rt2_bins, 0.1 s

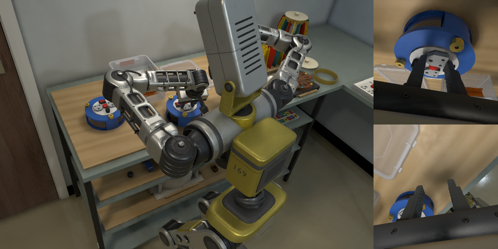R 370 -311 985, 0 0 -100, -80 -60 0, 42. L 352 -106 911, 42 -21 -88, 44 90 0, 33. Base. Camera -357 618 1705, 52 -54 -66, -67 -74 7

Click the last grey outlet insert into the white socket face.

0 128 128 128 128 128 128 156 128 128 126 128 128 128 201 128 128 128
